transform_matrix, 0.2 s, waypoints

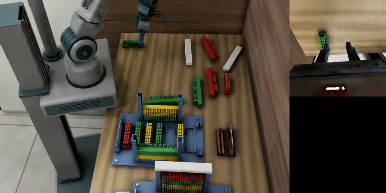R 332 247 902, -16 3 -99, -21 -98 1, 44. Base. Camera 166 -1020 1928, 8 65 -75, 98 -18 -4
matrix: 0.963 -0.213 -0.164 0.332 -0.211 -0.977 0.030 0.247 -0.166 0.006 -0.986 0.902; gripper: 0.044
base: 0.000 0.000 0.000

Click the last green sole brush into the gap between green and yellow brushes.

matrix: 0.917 -0.360 -0.175 0.307 -0.353 -0.933 0.068 0.283 -0.188 0.000 -0.982 0.892
